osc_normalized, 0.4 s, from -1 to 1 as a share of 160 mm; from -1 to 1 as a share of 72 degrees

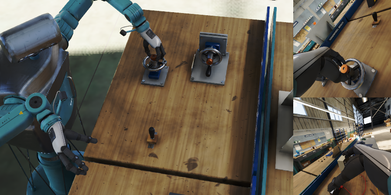R 452 -426 440, 87 -2 -49, 8 -98 18, 96, tips 15 -12 123, 21 106 124, 4 106 125. L 464 332 132, -1 0 -100, -93 36 1, 34, tips 15 -23 124, 24 -71 126, 7 -71 125. Base. Camera 852 -1076 1507, -20 63 -75, 97 22 -7

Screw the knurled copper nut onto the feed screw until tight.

[0.000, 0.000, 0.000, 0.000, 0.000, 0.000, -1.00, 0.000, 0.000, 0.000, 0.000, 0.000, 0.000, 0.000, 0.000, 0.000, 0.002, -0.001, 0.002, -0.001, -0.001, 0.600, 0.30, 0.000, 0.000, 0.000, 0.000, 0.000, 0.000, 0.000, 0.000, 0.000, 0.000, 0.000, 0.000]
